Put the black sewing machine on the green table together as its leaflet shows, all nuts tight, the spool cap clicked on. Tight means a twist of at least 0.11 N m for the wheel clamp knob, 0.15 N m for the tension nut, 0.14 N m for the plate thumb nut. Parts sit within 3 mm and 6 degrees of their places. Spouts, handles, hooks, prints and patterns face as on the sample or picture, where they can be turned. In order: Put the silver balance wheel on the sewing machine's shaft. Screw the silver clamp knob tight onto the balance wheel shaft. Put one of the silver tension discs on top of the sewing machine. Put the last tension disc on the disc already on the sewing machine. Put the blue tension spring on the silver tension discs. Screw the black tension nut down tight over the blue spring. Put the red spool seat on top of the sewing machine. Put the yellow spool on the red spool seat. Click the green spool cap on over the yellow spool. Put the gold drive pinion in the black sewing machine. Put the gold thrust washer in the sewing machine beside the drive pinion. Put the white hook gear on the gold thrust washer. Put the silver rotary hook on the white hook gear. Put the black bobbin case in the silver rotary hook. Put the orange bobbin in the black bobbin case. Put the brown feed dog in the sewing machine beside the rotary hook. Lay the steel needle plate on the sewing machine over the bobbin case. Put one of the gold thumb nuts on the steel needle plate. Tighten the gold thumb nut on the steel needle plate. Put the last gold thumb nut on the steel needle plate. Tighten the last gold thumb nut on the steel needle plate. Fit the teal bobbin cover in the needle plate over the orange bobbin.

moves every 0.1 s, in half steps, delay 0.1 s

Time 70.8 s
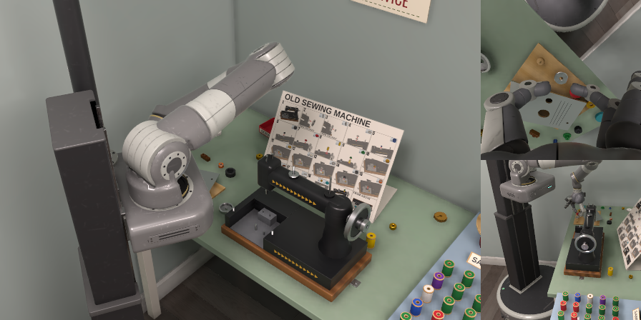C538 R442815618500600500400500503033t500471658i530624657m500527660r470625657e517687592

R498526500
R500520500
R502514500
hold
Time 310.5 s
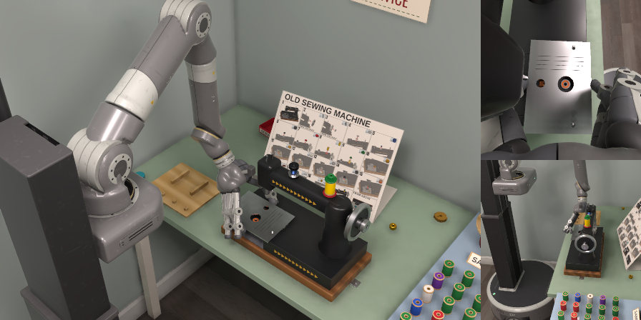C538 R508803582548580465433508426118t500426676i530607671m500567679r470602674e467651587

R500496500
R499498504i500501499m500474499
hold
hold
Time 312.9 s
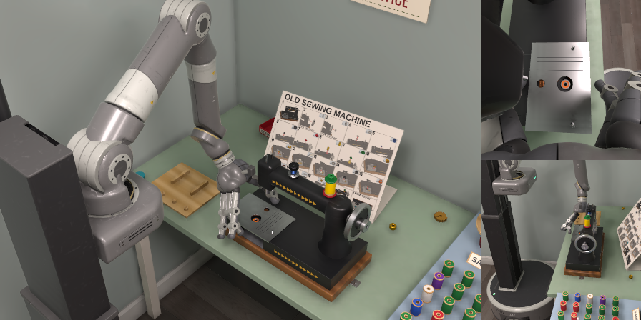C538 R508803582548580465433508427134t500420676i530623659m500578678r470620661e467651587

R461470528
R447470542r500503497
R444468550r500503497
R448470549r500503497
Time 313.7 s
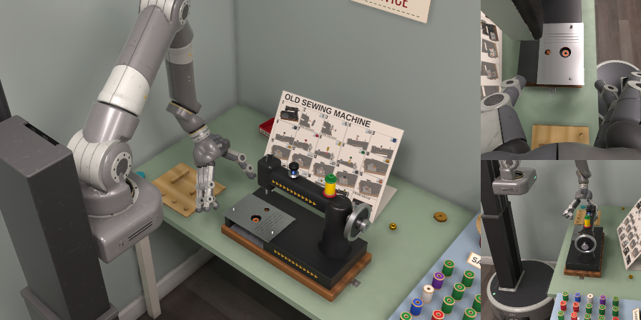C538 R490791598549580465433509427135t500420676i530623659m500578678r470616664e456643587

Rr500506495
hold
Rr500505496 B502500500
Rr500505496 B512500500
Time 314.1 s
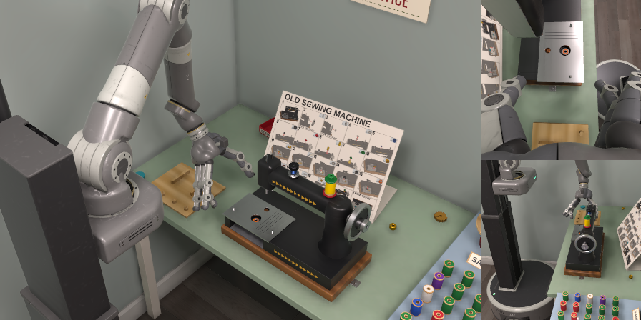C538 R489790598548580465433509427135t500420676i530623659m500578678r470618663e456643587

Rr500505496 B526500500
Rr500503497 B540500499
B550500499
B556500499
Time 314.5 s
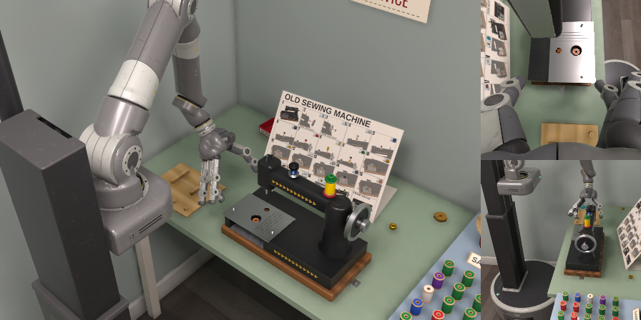C538 R496790606549580465433509427135t500420676i530623659m500578678r470623658e463643595

B556500499
B551500499
B542500500
B531500500
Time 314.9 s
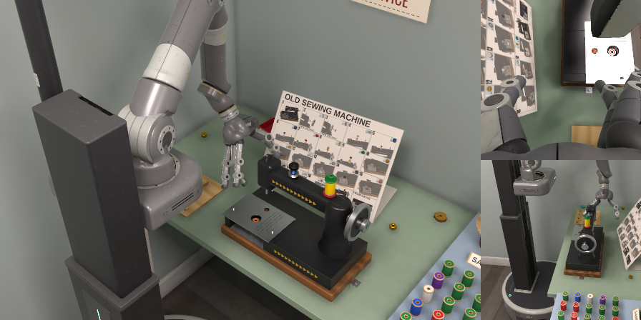C538 R513791624548580465432508427135t500420676i530623659m500578678r470624657e479643613

B516500500
hold
hold
hold
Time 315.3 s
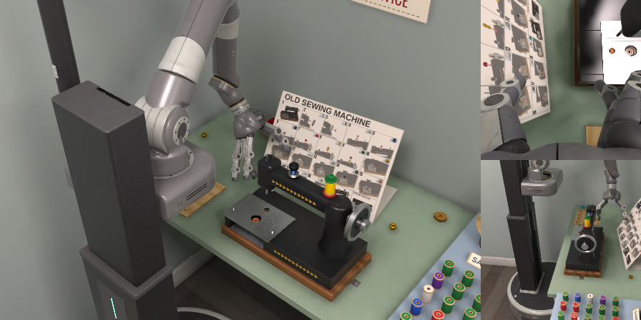C538 R519791630548580465432508427135t500420676i530623659m500578678r470624657e485643619

hold
hold
hold
hold
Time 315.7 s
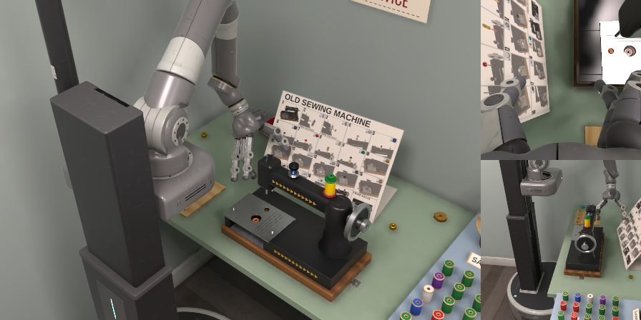C538 R519790630548580465432509427135t500420676i530623659m500578678r470624657e485643619

hold
R516494499503510505500t500505500i500502498m500496500
R533486495509520509500t500512500m500489500
R546482493510526512500m500489500
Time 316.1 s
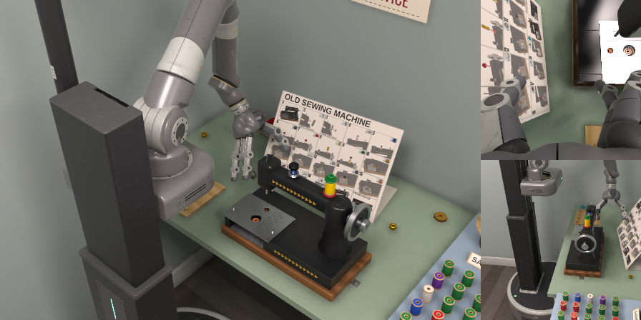C538 R520790630546581464430509429132t500421676i530623659m500577678r470624657e486642618

R552480492512530512500t500508500m500489500
R552478494514530512500t500505500m500489500
R554478492516530513500t500505500m500489500
R556480489517530511500t500507500m500489500
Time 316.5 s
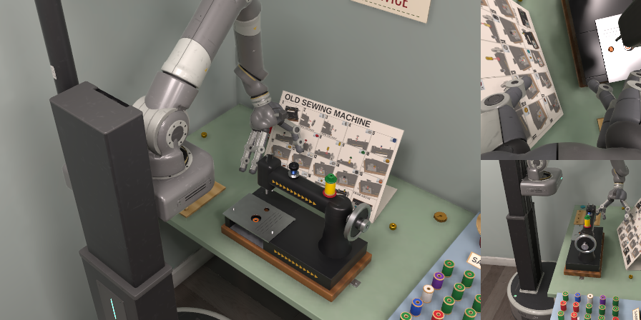C538 R530786629531588464416508447107t500432676i530622659m500562678r470624657e497638607

R558482489517530509500t500508500m500488500
R561486483517530509500t500509500m500488496
R567490476519530509500t500509500m500488490
R575498459523526508500t500509500m500487483
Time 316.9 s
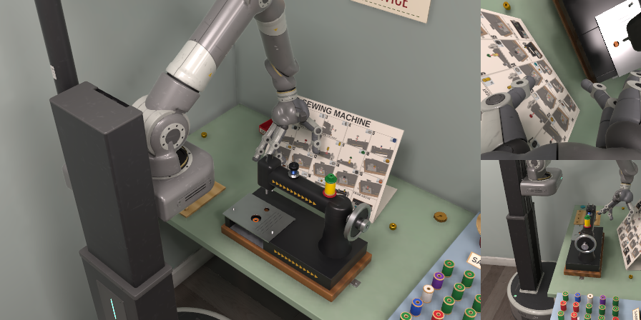C538 R543782626516594470405506469085t500440676i530622659m500548677r470624657e507636595

R582510444525520506500t500508500m500489487
R581518434525516506500t500510495m500490492
R580524431524514504500t500512489m500490497
R578528431524514504500t500512485m500494499
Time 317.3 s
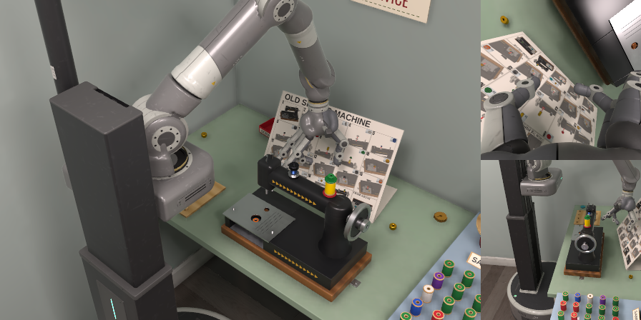C538 R560784615507599485401505487059t500450675i530622659m500532661r470624657e518637578

R575530433524512502500t500512486m500495500
R575534433524512502500t500509491m500496500
R577536437526512502500t500507496m500497500
R581542448526510502500t500505499
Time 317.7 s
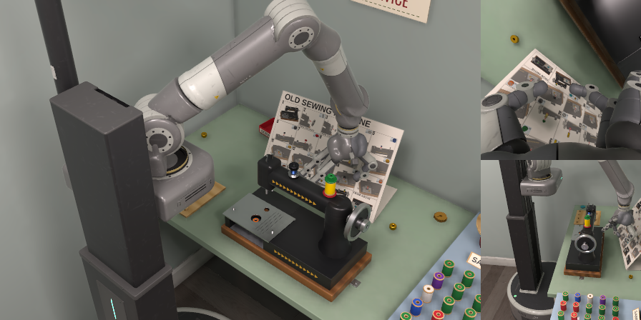C538 R577790600504600502400504498035t500466658i530622659m500524660r470624657e529643558

R583550458524508502500t500505501
R580554468524506502500t500506501
R573554475524506500500t500504500i500502498m500497499r500499501
R562552479520506499500t500503500m500500501r500501500e522598426
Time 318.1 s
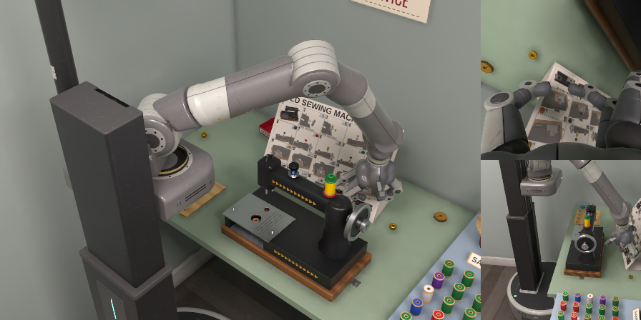C538 R595801591502598520400501505027t500472658i530622659m500523660r470624657e539661537

R553548484516504499500t500501499m500497499r500499501e516596438
R544540491514504500500t500501500i500504496m500501500r500500499e508584451
R535532493512504500500e504570464
R525524496509502497500i500505496r500504496e502552476
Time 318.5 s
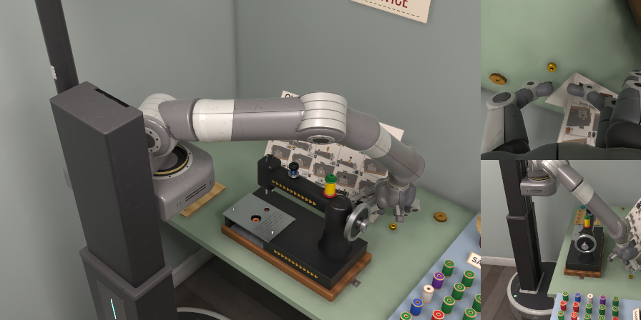C538 R607811587502594533400499509023t500475657i530621660m500521659r470622659e543682523

R516516499i500503497r500503497e498530486
R508508499502500498500r500503497e500512498
R502502500r500503497
Rr500503497
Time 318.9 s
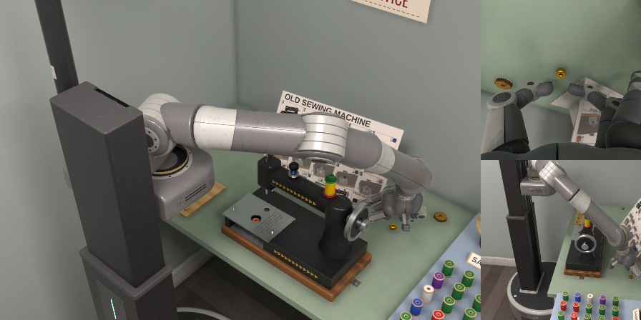C538 R612815586503593537400500509024t500475658i530624658m500522660r470620661e543690520

Rr500503497
Rr500503497
Rr500503497
Rr500503497
hold
Rr500505496
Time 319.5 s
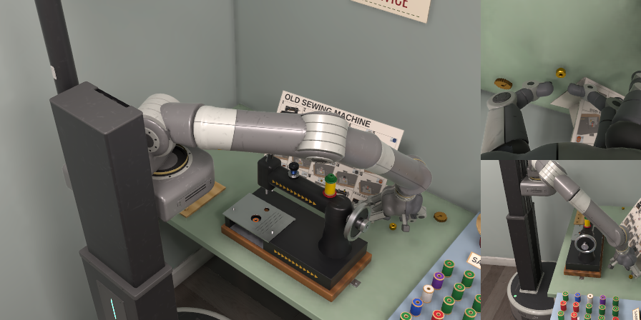C538 R612815586504593537400500509024t500475658i530624657m500522660r470616664e543690520

hold
Rr500506495
Rr500505496
R500502500r500504496
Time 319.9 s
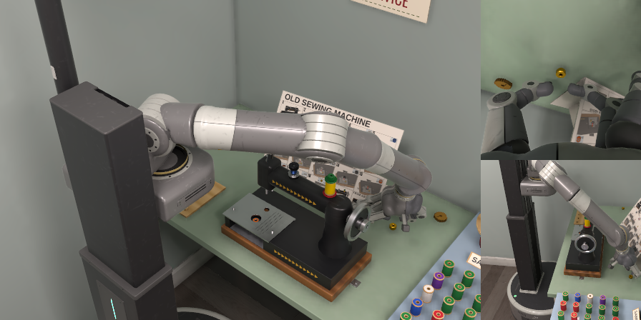C538 R612815586504593537400500509024t500475658i530624657m500522660r470621660e543690520

R500512500
R500522502
R500526502
R500524500
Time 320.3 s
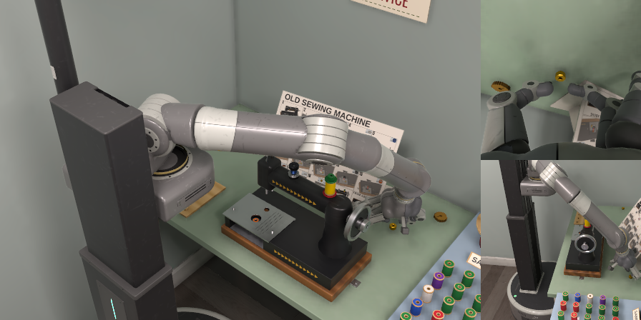C538 R612819587503593537400500509024t500475658i530624657m500522660r470624657e543692521

R498518498
R500512498
R500506500
hold
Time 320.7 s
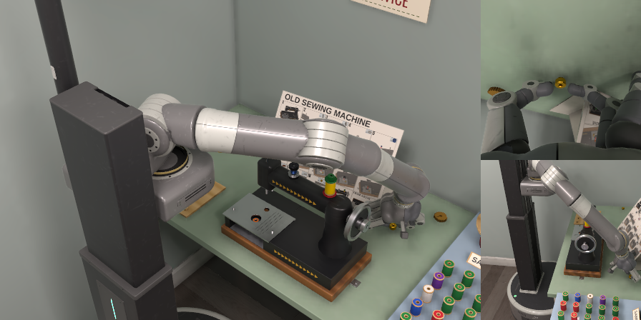C538 R612822586504593537400500509024t500475658i530624657m500522660r470624657e544695521

R500500500
hold
Rt500504500m500496500
Rt500505500
Rm500496500
Rt500504500m500496500
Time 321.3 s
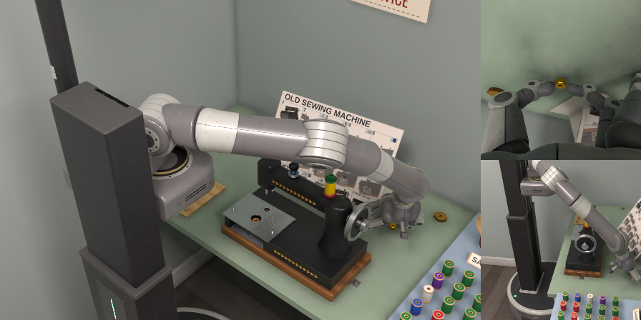C538 R612822587504593537400500509019t500477658i530624657m500520660r470624657e544695521

Rm500496500
Rt500499500m500499500
Rt500500499i500498501m500497499r500498502
Rt500501499i500493506m500497498r500494505
Rt500502499i500493506m500496498r500493506
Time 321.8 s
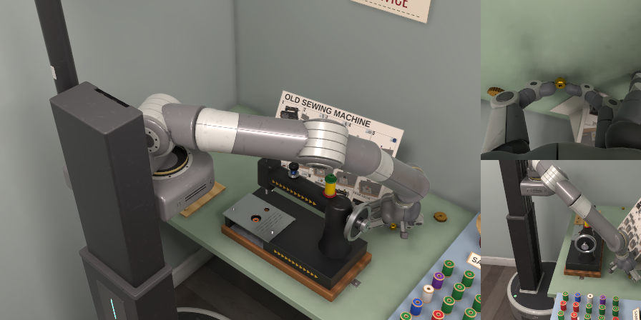C538 R612822587504593537400500509015t500479658i530624658m500517660r470624657e544695521

Ri500493505r500492506
Rt500503499i500492506r500492506
Ri500492506r500492506
Rr500492505
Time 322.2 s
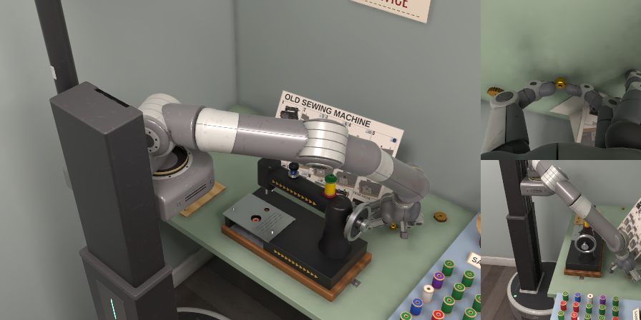C538 R611822587503593537400500509014t500479658i530616663m500517660r470615665e544695521

R500498500i500492505r500494504
R500484500
R500464500i500492505r500498501
R496444497500502498500
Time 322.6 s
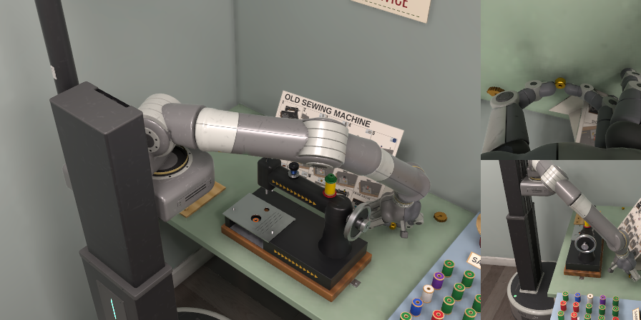C538 R611821587503593537400499509014t500479658i530610668m500517660r470607670e544694521

R491430493500504500500
R485416490500506500500
R480408485502506502500
R476404484502506502500
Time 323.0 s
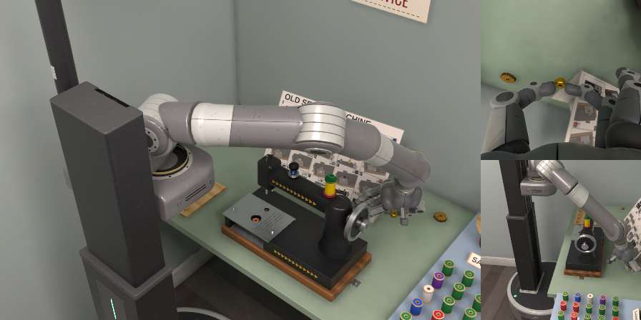C538 R610806585505593537401501513014t500479658i530606671m500517660r470606671e541680518

R475406482500506500500
R475406482500506500500
R476406484500506502500
R476406482500506502500
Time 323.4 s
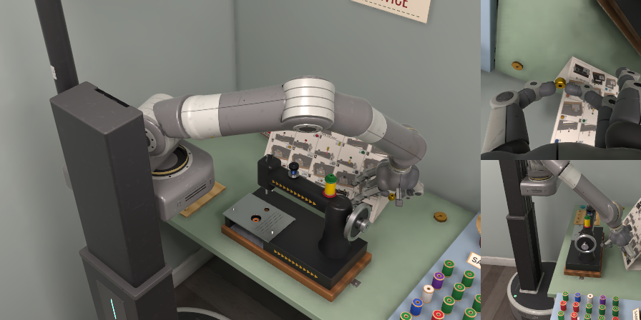C538 R604785581508593537402501518014t500479658i530605671m500517660r470606671e533662512

R476406482502506502500
R476406482502506502500
R476404482500506502500
R476404484500506502500
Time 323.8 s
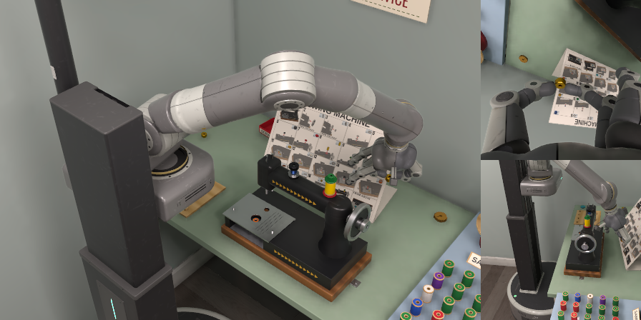C538 R599764577509593537403500523014t500479658i530605671m500517660r470606670e522646509

R476408484500504502500
R478412484500504500500
R480418485502506500500
R482430487502504502500
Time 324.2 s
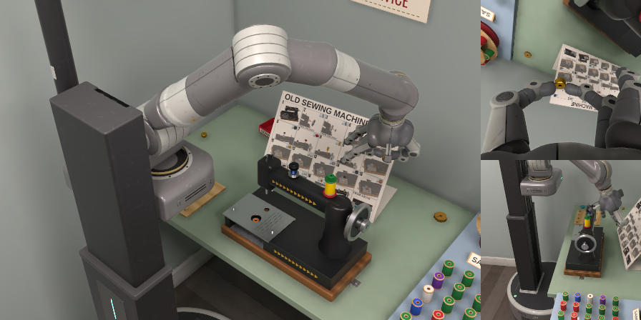C538 R594743573511593536404501527014t500479658i530605671m500517660r470606670e509632508

R485442490500502502500
R493466493500502500500
hold
hold
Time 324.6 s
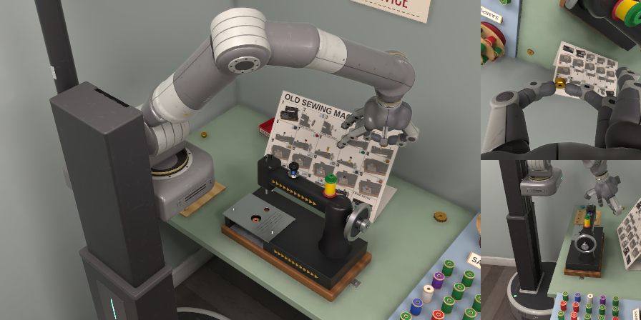C538 R590730571512593535405500530014t500479658i530605671m500517660r470606670e500626509

hold
hold
B499500500
B491500500
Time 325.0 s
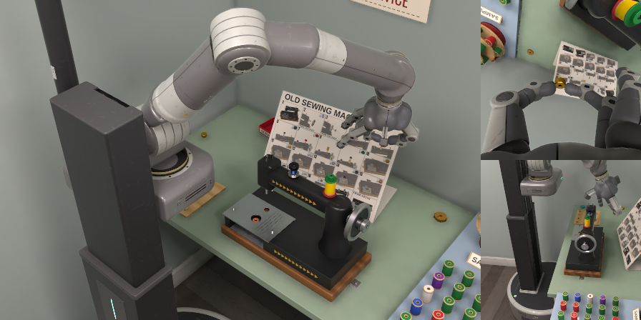C538 R591730571512593536405500530014t500479658i530605671m500517660r470606670e500626509

B477500500
B462500499
B452500499
B448500499
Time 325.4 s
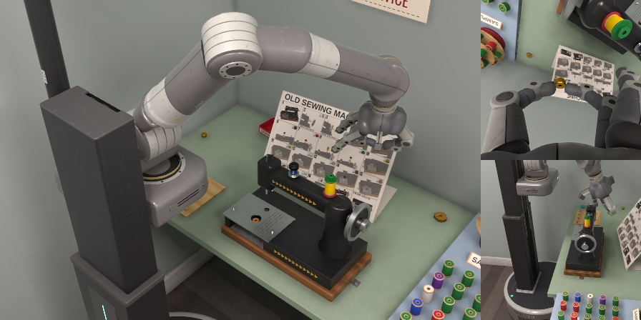C538 R585731564511593535405500530014t500479658i530605671m500517660r470606670e494626502

B449500500
B456500500
B468500500
B483500499
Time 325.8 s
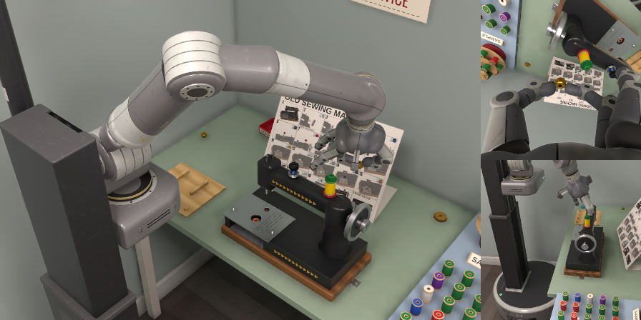C538 R569730547512593536405500530014t500479658i530605671m500517660r470606670e479626485

hold
hold
hold
hold
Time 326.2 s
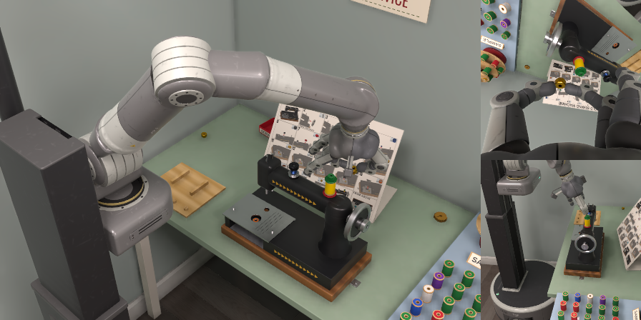C538 R567731544512593536405500530014t500479658i530605671m500517660r470606670e476626482

hold
hold
hold
hold
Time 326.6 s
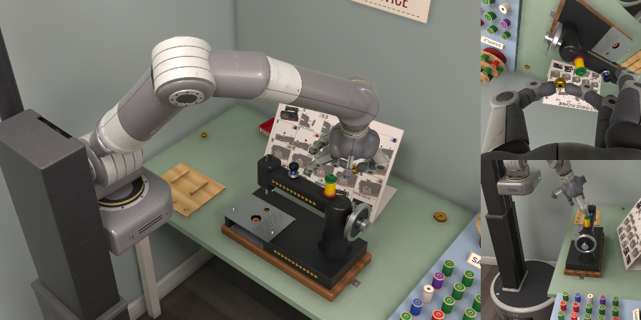C538 R567731544512593536405500531014t500479658i530605671m500517660r470606670e477626482

R478522501500496500500
R455546501500490500500
R439560503500488498500
R433566504500486498500
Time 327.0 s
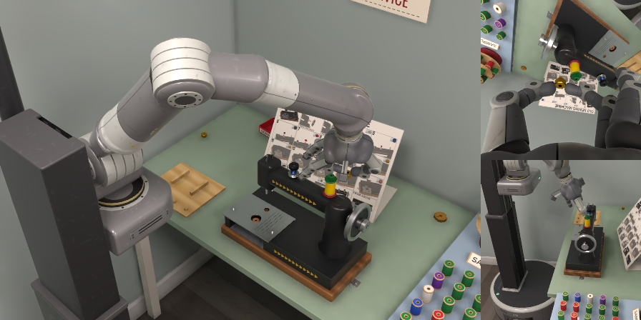C538 R562736544510593536404500527014t500479658i530605671m500517660r470606670e476626480

R430570505500486500500
R432572506500486500500
R432574510500484500500
R433574512500484500500
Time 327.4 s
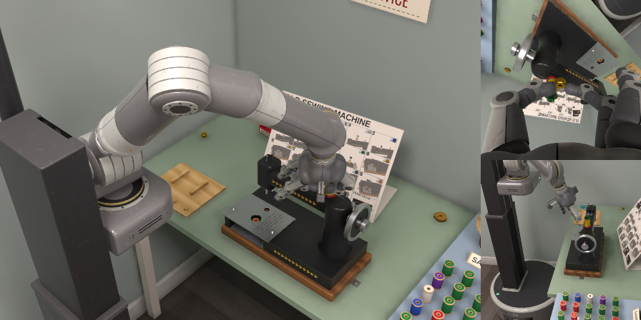C538 R547751545507593537401501516014t500479658i530605671m500517660r470606670e475628476

R435576514500486500500
R439578515500486500500
R445580518500484500500
R448580520500484500500e547542499
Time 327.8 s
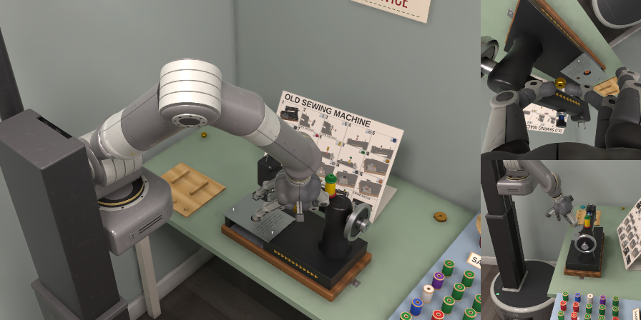C538 R532769548503592538400502505014t500479658i530605671m500517660r470606670e480633475

R454578523500484500500
R459574526500484500500t500503498m500497499
R469564530498486502500
R479554533498488502500
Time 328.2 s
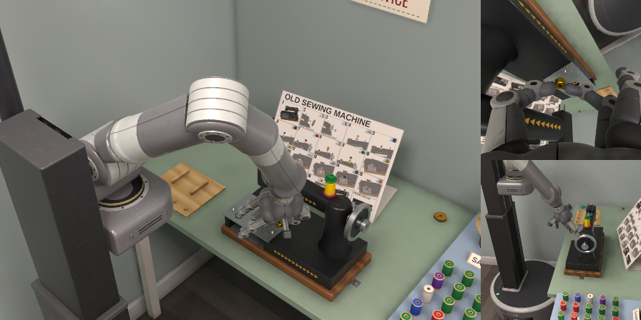C538 R522786553499592539400502492014t500479658i530605671m500517660r470606670e492643477

R489542533498488502500
R495530530498490502500
R500518524498492500500
R503510519498494500500
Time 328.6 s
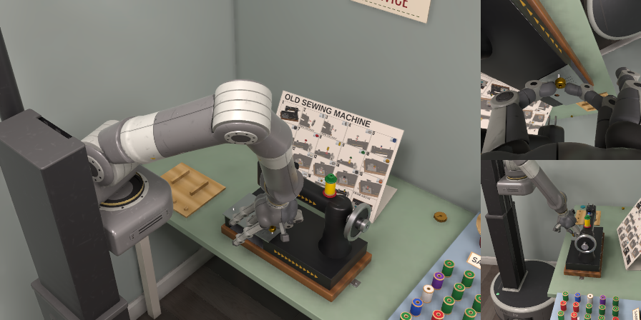C538 R519796560494592538402500483014t500480658i530605671m500517660r470606670e502649485

R500504510
hold
hold
R500500500
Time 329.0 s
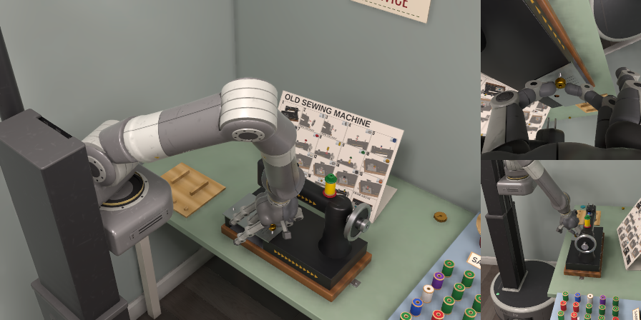C538 R519798563493593537402500480014t500480658i530605671m500517660r470606670e504650488

hold
hold
hold
R500502500
R502506500
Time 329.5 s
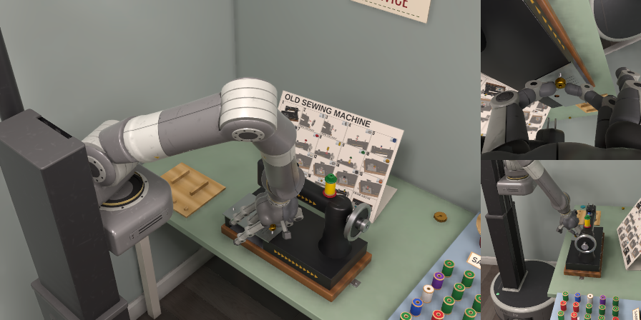C538 R519798563493593537402500480014t500480658i530605671m500517660r470606670e504650489

R502510502
R499510506
R499508508
R499506506
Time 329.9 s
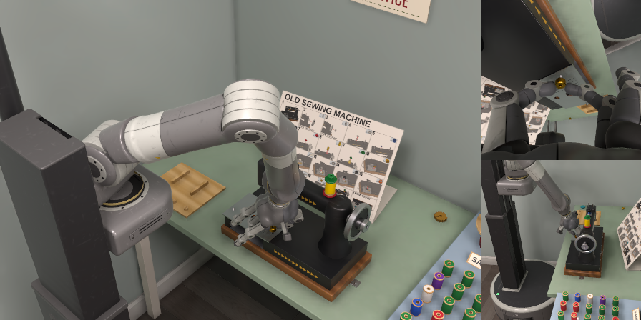C538 R519800564493593537402500480014t500480658i530605671m500517660r470606670e505652490

R500506500
R500506498
R500506500t500502499m500495498
R500506498
